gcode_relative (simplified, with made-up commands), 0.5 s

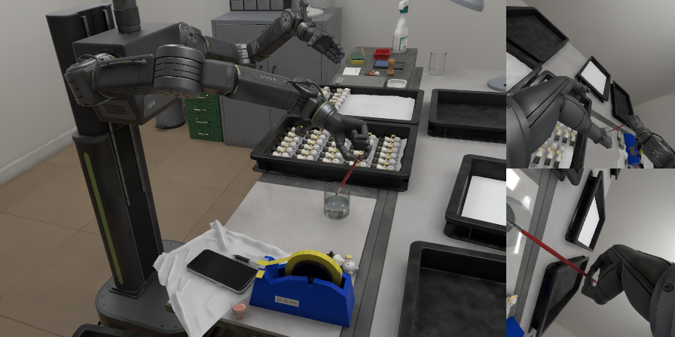R 712 -145 187, 45 -71 -53, 82 57 -7, 0, tips 15 31 91, 16 44 92, 5 37 55, -8 35 49, -18 34 45. L 538 253 326, 26 -95 -19, -89 -31 33, 81, tips 13 10 103, 18 -89 104, 3 -89 105, -11 -90 102, -24 -88 86. Camera 835 -1004 647, -35 80 -48, 93 37 -6

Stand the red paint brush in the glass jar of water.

T1 G91 G1 X-4.8 Y3.7 Z-24.0
